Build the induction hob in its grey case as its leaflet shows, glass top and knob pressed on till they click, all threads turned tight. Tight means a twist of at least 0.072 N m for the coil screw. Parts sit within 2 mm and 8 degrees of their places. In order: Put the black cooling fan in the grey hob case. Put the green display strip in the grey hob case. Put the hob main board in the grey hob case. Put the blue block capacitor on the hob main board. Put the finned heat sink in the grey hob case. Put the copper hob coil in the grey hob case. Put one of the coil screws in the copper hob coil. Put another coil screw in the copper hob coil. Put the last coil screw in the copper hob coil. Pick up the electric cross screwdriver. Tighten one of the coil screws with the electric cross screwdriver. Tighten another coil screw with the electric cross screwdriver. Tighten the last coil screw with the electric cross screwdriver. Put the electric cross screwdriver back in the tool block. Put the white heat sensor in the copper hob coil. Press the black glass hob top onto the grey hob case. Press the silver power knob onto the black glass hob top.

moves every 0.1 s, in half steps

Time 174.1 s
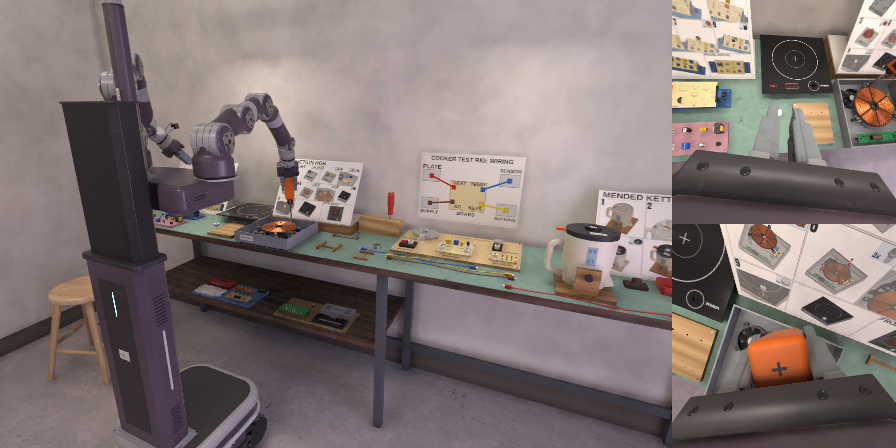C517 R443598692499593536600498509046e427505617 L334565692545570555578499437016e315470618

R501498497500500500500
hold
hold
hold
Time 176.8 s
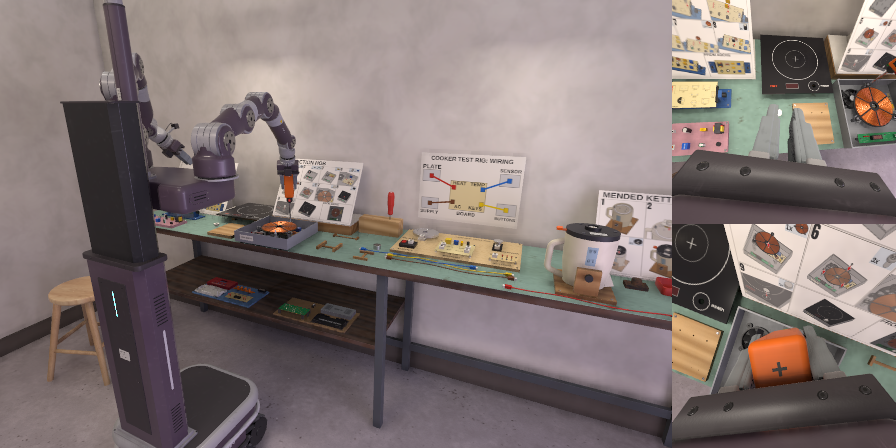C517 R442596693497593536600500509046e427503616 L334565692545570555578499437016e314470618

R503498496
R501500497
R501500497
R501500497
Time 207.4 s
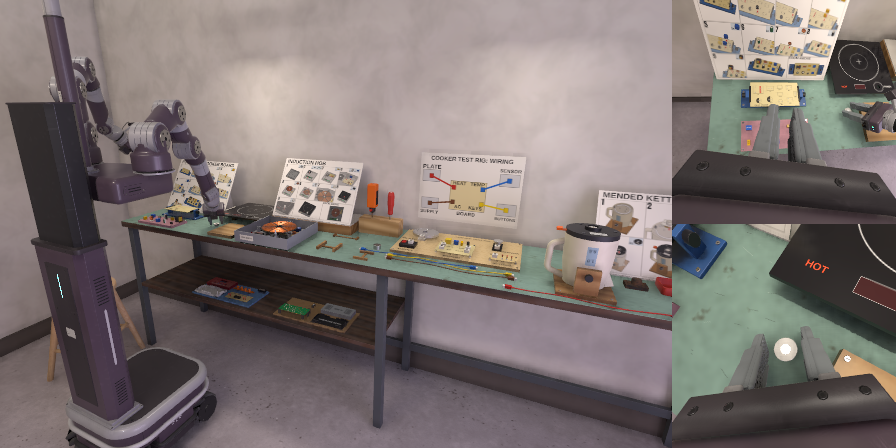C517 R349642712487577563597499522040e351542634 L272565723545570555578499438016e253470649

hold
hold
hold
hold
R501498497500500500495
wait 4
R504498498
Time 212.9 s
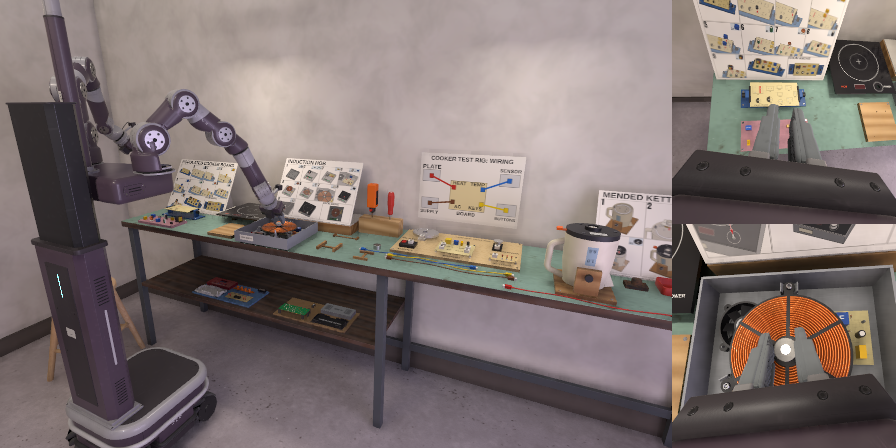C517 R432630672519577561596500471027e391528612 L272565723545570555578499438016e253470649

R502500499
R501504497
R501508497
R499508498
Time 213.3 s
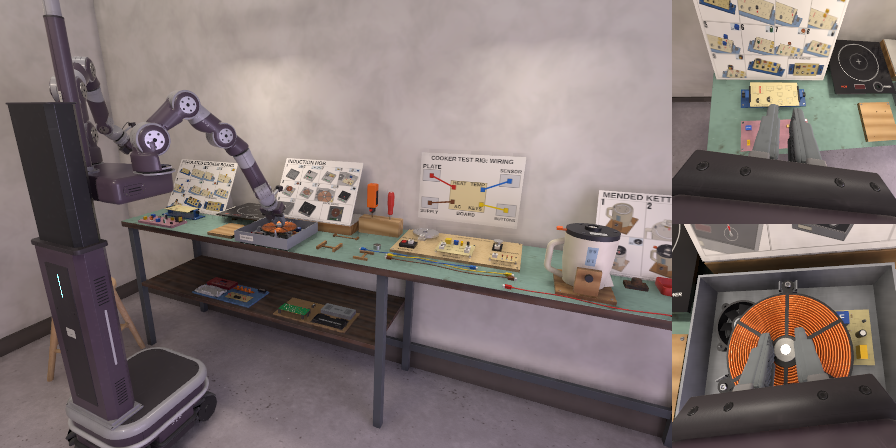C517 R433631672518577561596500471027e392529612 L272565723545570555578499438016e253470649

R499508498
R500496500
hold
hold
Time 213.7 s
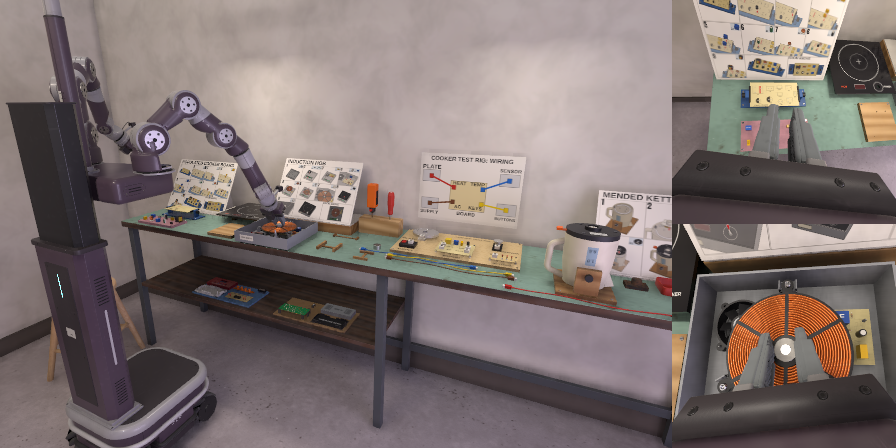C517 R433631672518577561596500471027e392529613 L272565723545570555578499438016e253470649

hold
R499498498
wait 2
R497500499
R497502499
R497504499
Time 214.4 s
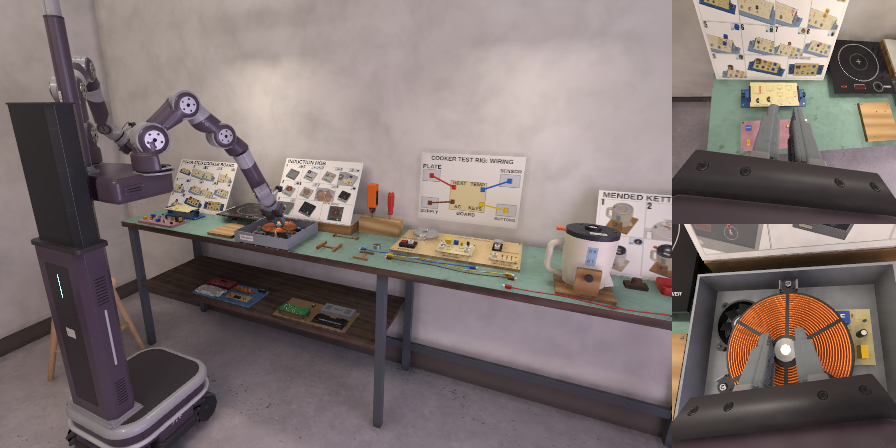C517 R432632672519577561596500471027e392530612 L272565723545570555578499438016e253470649

R499504498
R498504496
hold
R501502497
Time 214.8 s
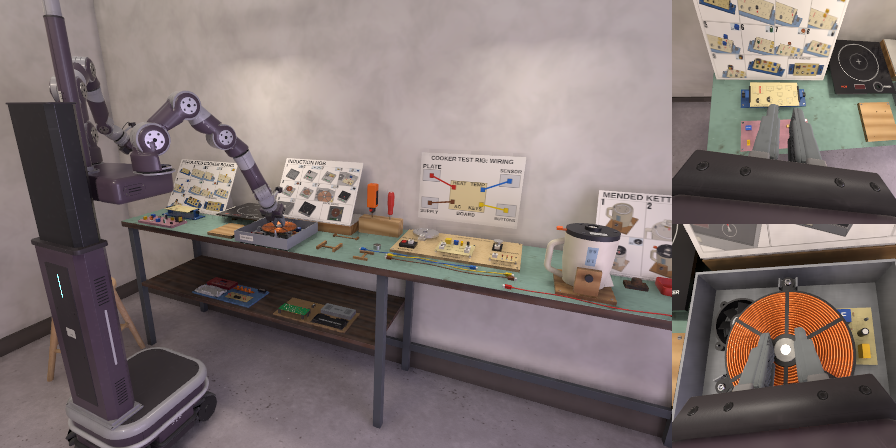C517 R432633672519577562596500471027e392530612 L272565723545570555578499438016e253470649

R502504499
R500506500
hold
R498504501
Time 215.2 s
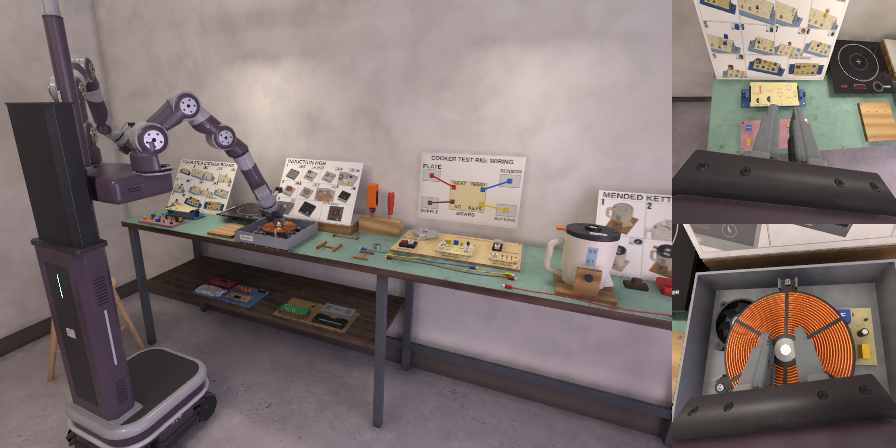C517 R432633672519576562596500471027e392531612 L272565723545570555578499438016e253470649

hold
hold
R497502499
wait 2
R499502498
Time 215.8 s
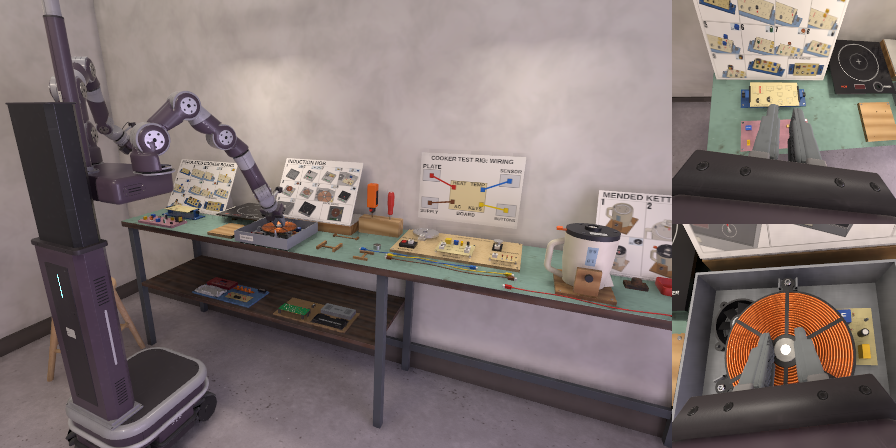C517 R432633672519577562596500471027e392531612 L272565723545570555578499438016e253470649

hold
R499504498
hold
R499502498
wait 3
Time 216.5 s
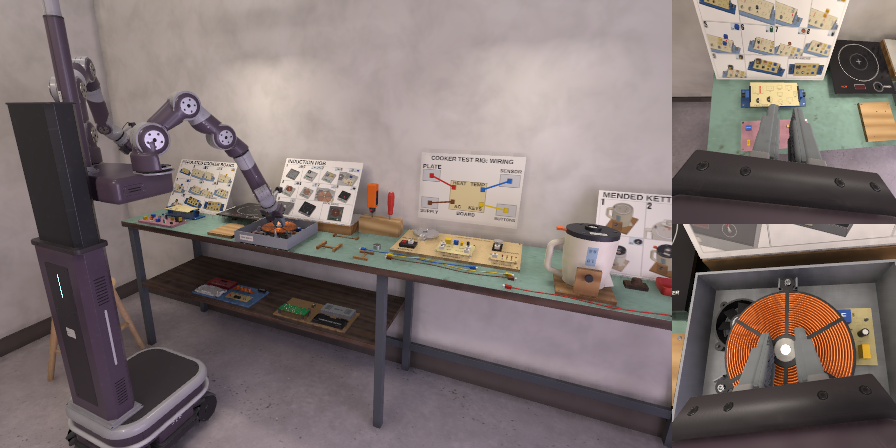C517 R432633672519576562596500471027e392531612 L272565723545570555578499438016e253470649

R499498498
hold
hold
hold
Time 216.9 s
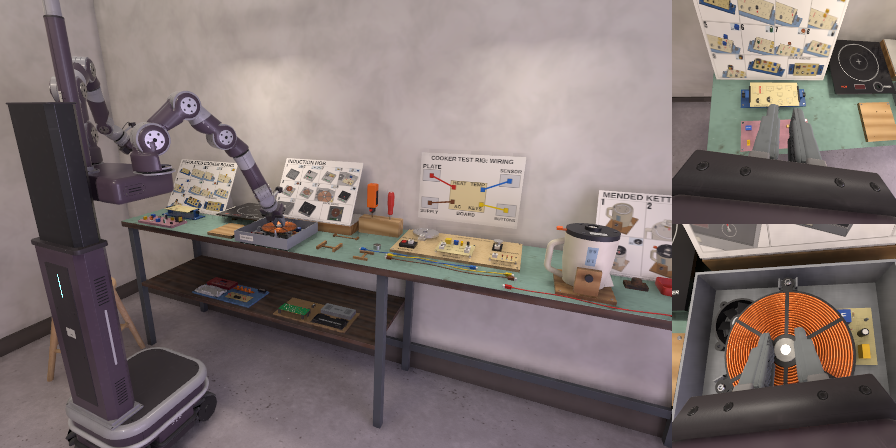C517 R432633672519577561596500471027e392530612 L272565723545570555578499438016e253470649

R499498498500500500510
R499498498500500500508
hold
hold
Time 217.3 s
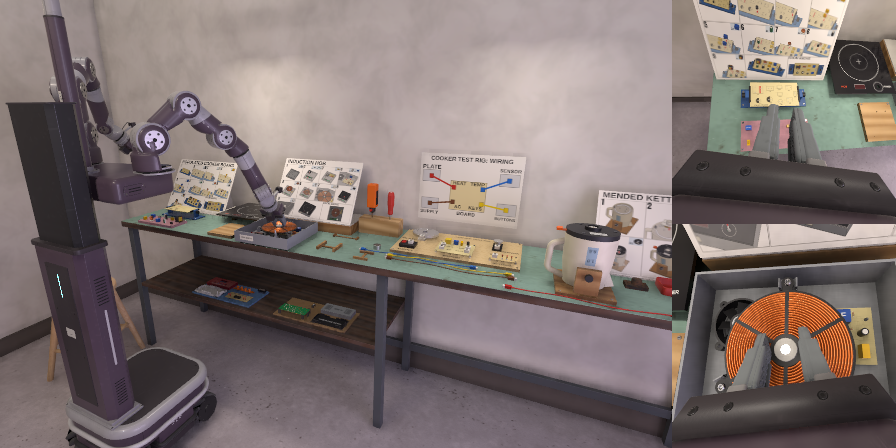C517 R432633672518577561596500471035e392530612 L272565723545570555578499438016e253470649

R499496498 L504502498500500500540
R499486498 L519512502498502501540
R498476501 L539526507496504500540
R494462510 L565542512494504501538
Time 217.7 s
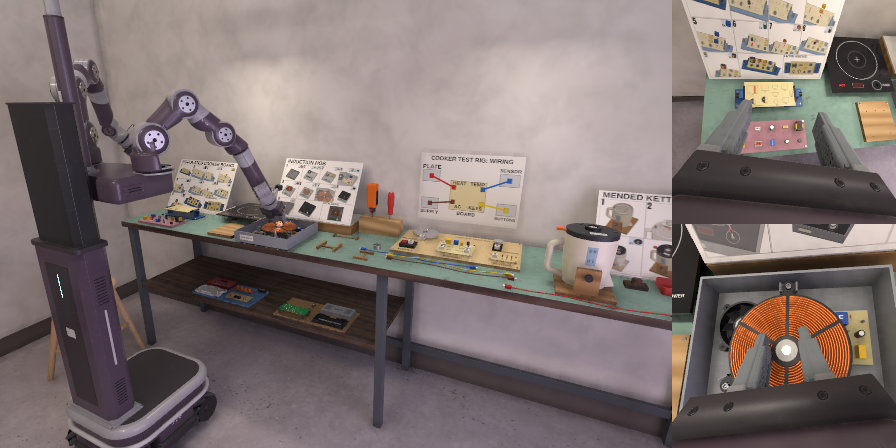C517 R432629672519577561596500471035e391528612 L278569724546572553577498436088e254472652

R487458523500502500500 L582554514491506500500
R476468541499504503500 L591560516491508500500
R469484557499506503500 L591560516491508500500
R464494566499506503500 L593562515491506500500
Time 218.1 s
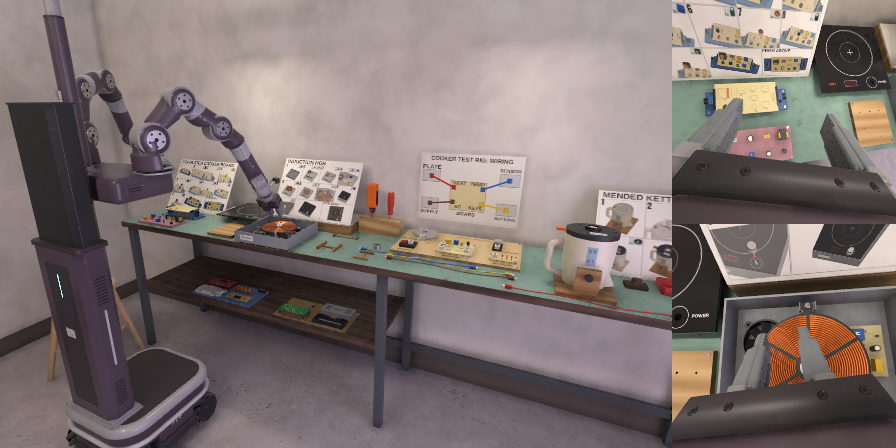C517 R427624682520577560595501468035e388523617 L297582728547576545574494433094e263480662

R462494567501506502540 L593560515491506500500
R462494567502506504540 L595560514492508502500
R462494565500506504538 L595560514492508502500
R464494566500506504500 L594560517491508500500
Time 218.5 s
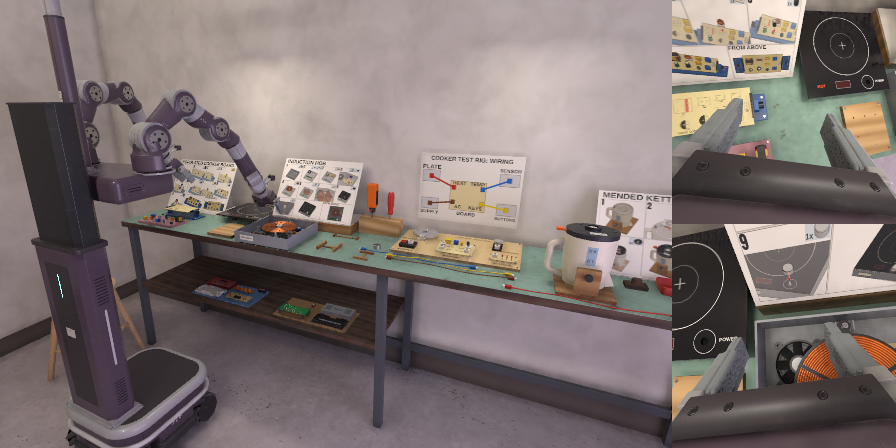C517 R420623696521578559593503463094e382524625 L317596731548580537570490429094e275491671

R464496566501506502500 L594560517491506500500
R462496567501506502500 L594560517491506500500
R462494565501506502500 L593560515491508500500
R463494564500506504500 L593560515491508500500
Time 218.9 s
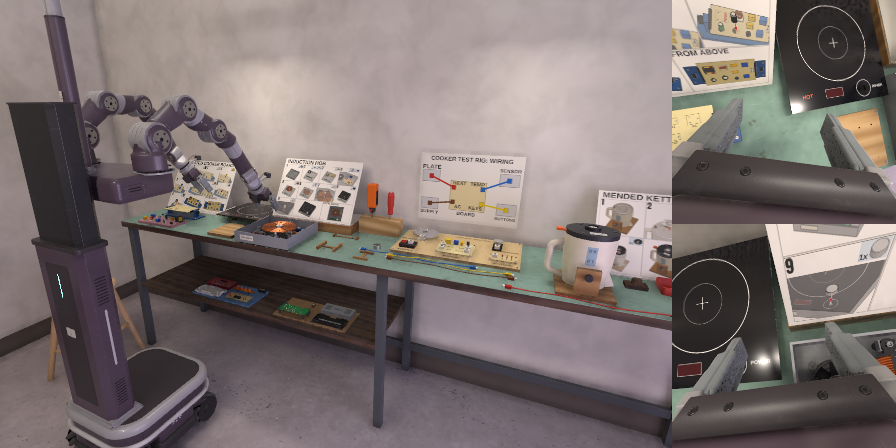C517 R413623711522578558591505459094e377526634 L337609734549583528566485427094e288503680

R465494563500506504500 L592560518491506500500
R469494557501504502500 L591558518493506499500
R474494545501504502500 L584552515493506499500
R481494532 L564538510496504500500
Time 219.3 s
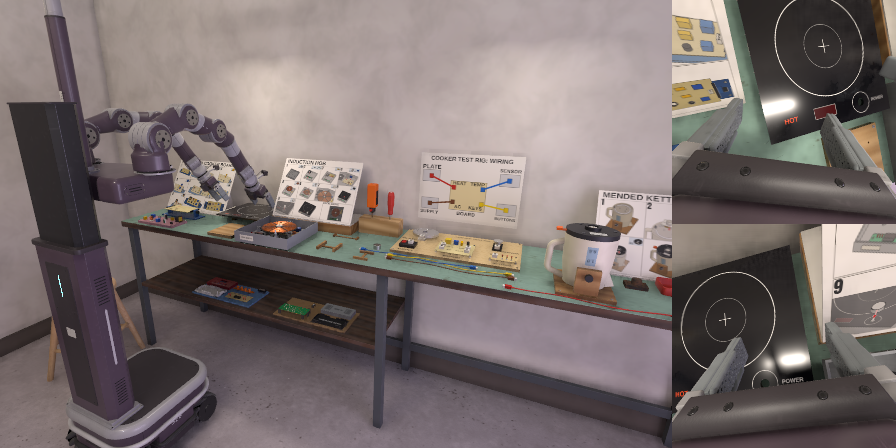C517 R407622722522579557589507456094e374527643 L355621737550585520563480425094e299520685

R486496521 L542524507497502499500
L522510502
R496496500 L507502501
hold
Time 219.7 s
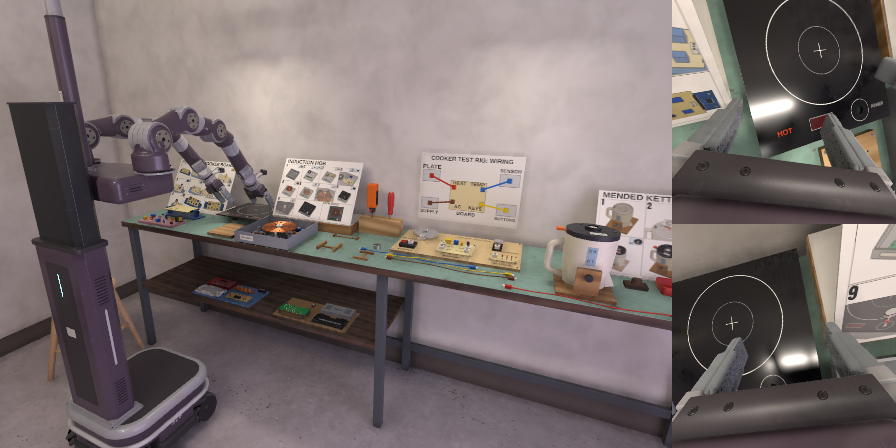C517 R406622725522579557589507456094e374527646 L359624738550585518563479425094e302527685

hold
R498500496500502500500
hold
R493510495 L498510492500502500500
R487526493 L499528485
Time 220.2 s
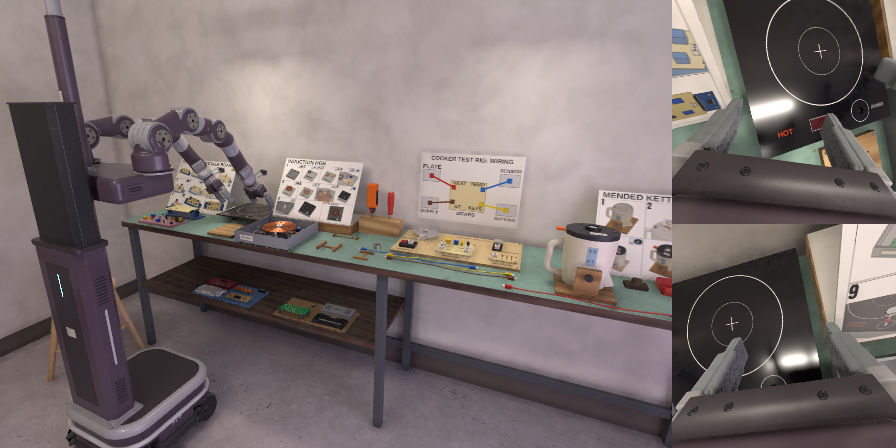C517 R405623724523579557589507455094e373528646 L359624738550585518562480424094e302528685

R488538495502498499500 L498540483500502500500
R492540497 L499540489
R496534497 L498536496
R498532496 L498532496
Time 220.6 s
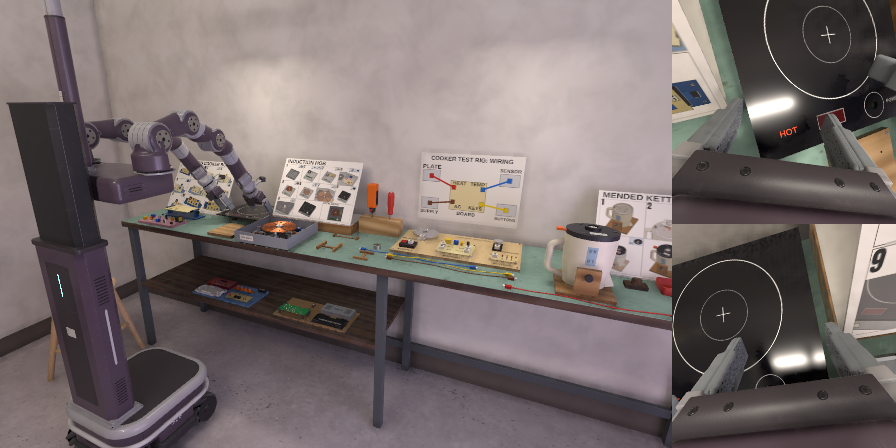C517 R404631724522579557589507456094e372537645 L359633736550585518562479424094e302535685

R498522496 L496522497
hold
L499500498
hold
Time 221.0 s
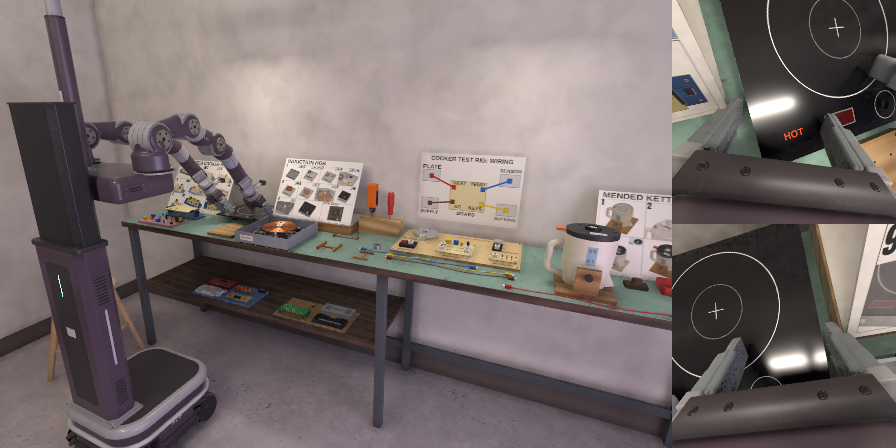C517 R404635724522579558589507456094e372540645 L359636736550585518562479424094e302539685

hold
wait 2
L496496497
R497496495
hold
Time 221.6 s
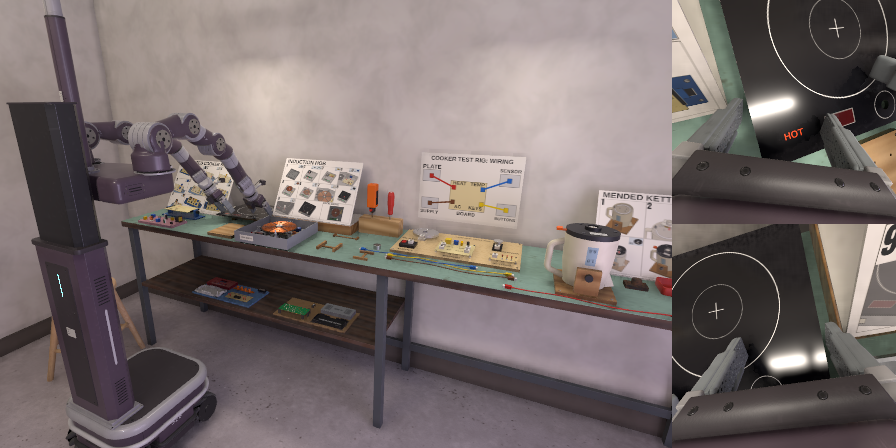C517 R404634724522579558589507456094e372540645 L359636736550585518562479424094e302538685

hold
hold
L500498496
R491500500 L507500492
R484500504 L514500488
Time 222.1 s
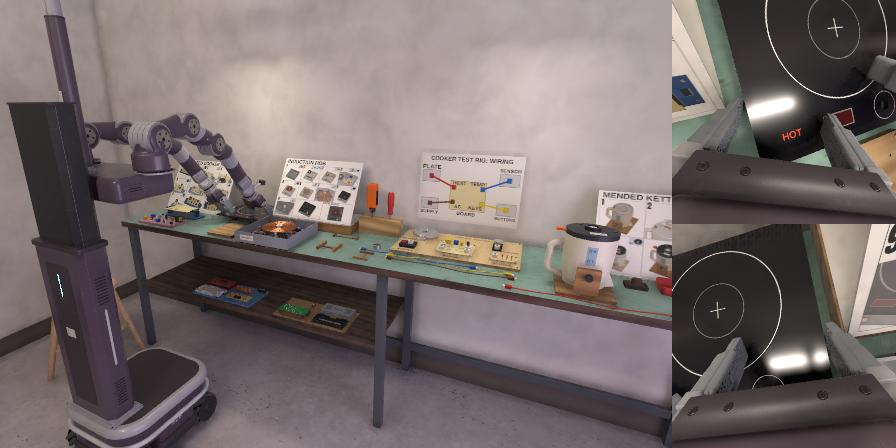C517 R403635724523579557589506455094e372540645 L360636736550585518562480424094e302539684

R480500506 L517500489
R479500507 L519500488
L516498487
R480498506
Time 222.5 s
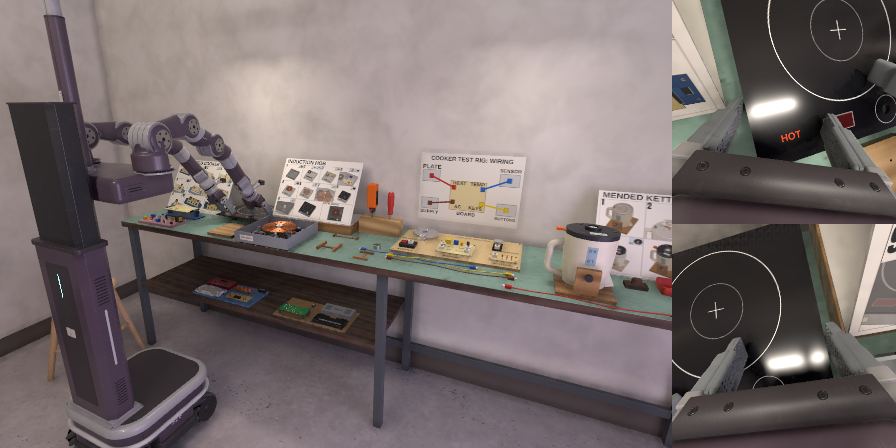C517 R403635724525579556589505455094e371541645 L360637736548585520564481426094e303539684

R482498505503498505500 L516498487498508496500
hold
hold
R479498504
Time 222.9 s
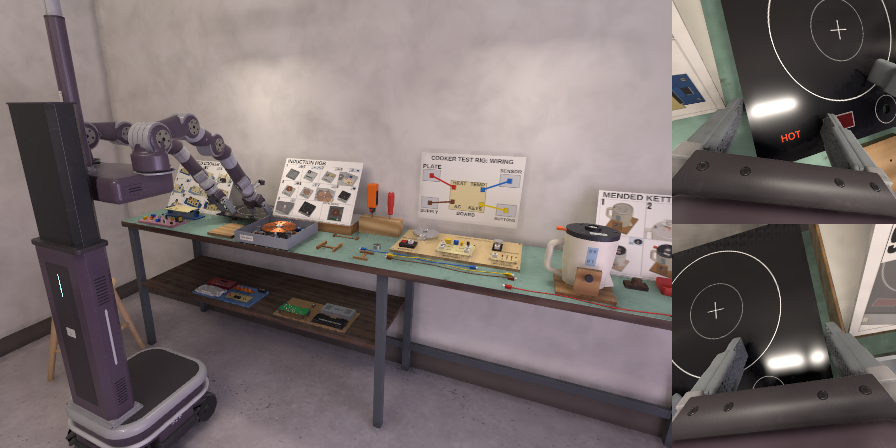C517 R403635724525579556589505454094e371541645 L360637736548585520564481426094e303539684

hold
hold
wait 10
R480482506 L516484487
R480464506 L516466487
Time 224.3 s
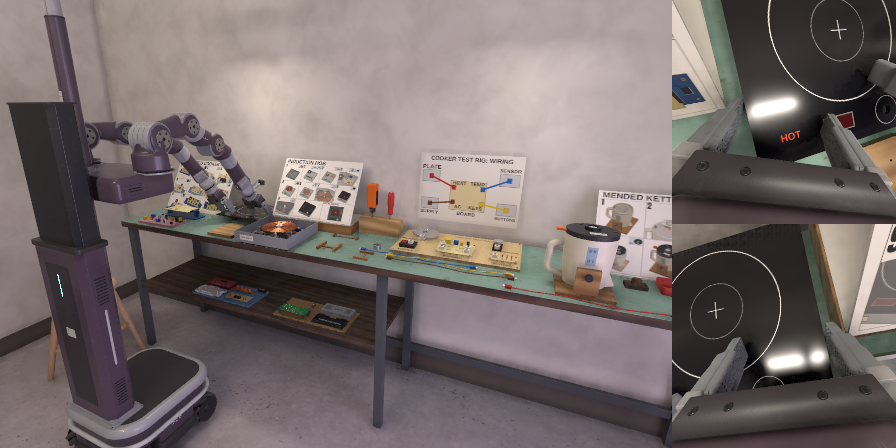C517 R403634724525579556589505454094e371540645 L360636736548586520564481426094e303538684

R481442507 L517444489
R480428506 L516430487
R484418504 L519422485
R487416500 L522420482
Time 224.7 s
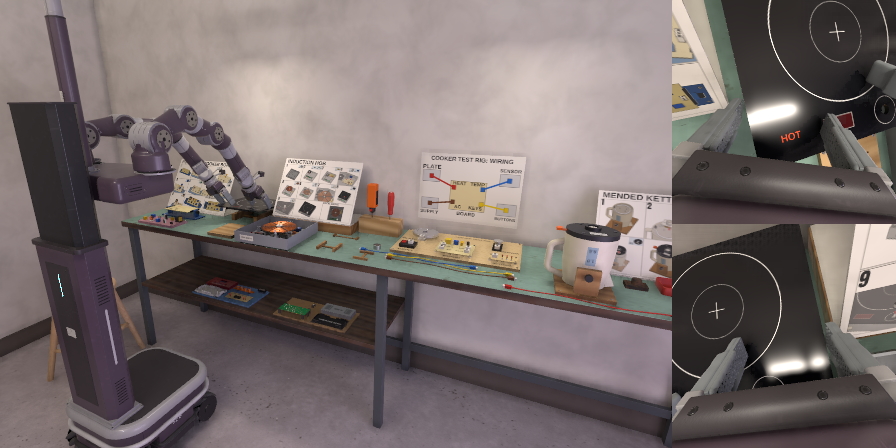C517 R403622724524579556589505454094e371528645 L360624736548585519564480426094e303525684

R482424487 L517430468
R475436470 L511442452
R463460454 L499464433
R453480443 L489482422
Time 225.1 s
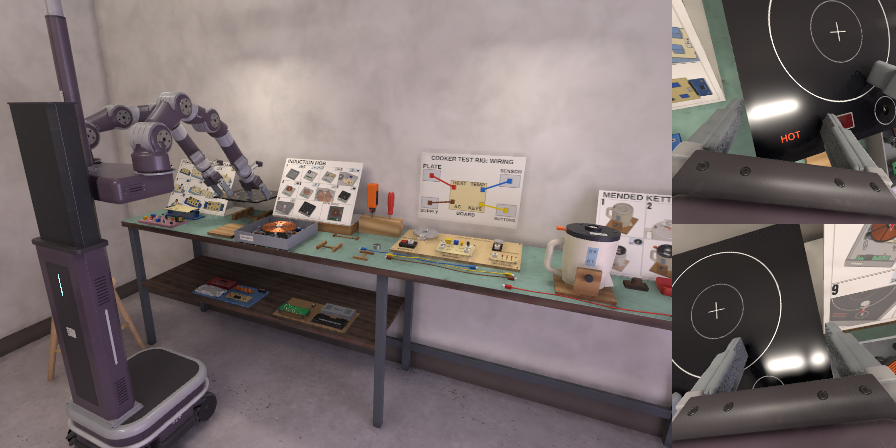C517 R402611717525579556589505454094e369516638 L359613729548585520565480426094e303510681

R445492438 L482494417
R446494440 L482496417
R446494440 L482498417
R448494443e472494445 L485498418e493494479
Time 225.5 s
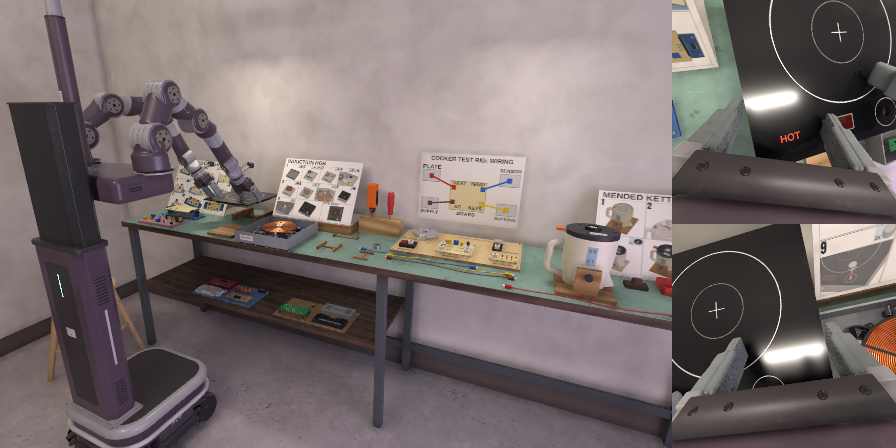C517 R395611702525579556589505454094e362516623 L352612714548586520565481427094e300504673

R454494454e479486464 L490496429
R460494467e488474486 L495496442e490496472
R461496473e491472496 L499498451
R461494473 L502496456
